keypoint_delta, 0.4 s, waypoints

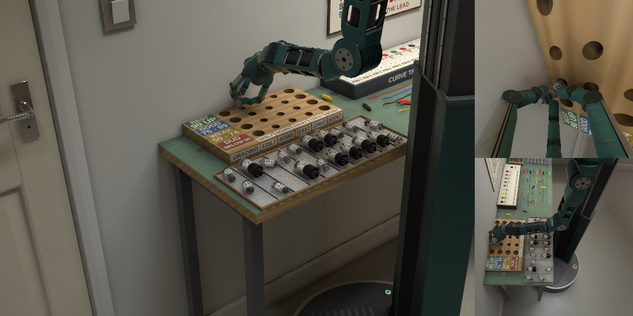R -22 783 1735, -47 82 33, -15 29 -94, 18, tips 0 -20 153, 13 7 150, -16 9 152. Base. Camera 859, -2 49 87, 100 4 0

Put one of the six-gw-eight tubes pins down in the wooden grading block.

R498505501501508483506499512t500504498i500500500m505498498 B500500500
